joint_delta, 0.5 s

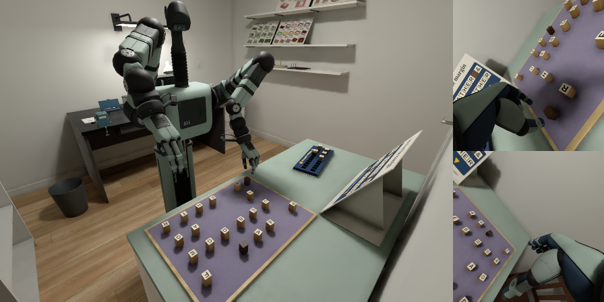R joints 165 -13 -38 115 -39 -18 -2, 482 -293 302, 0 0 -100, 100 0 0, 81, tips 13 -10 103, 18 89 104, 3 90 105, -11 90 102. L joints 129 11 48 136 54 28 20, 408 81 86, 0 1 -100, -99 10 0, 20, tips 13 -17 104, 13 -62 106, 5 -36 62, -8 -34 55. Torso joints 691. Base. Camera 924 -499 561, -67 59 -45, 66 75 -1

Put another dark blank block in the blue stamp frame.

L498495500498500501503499t500500500i500501500m500500500r500500500 B500500500
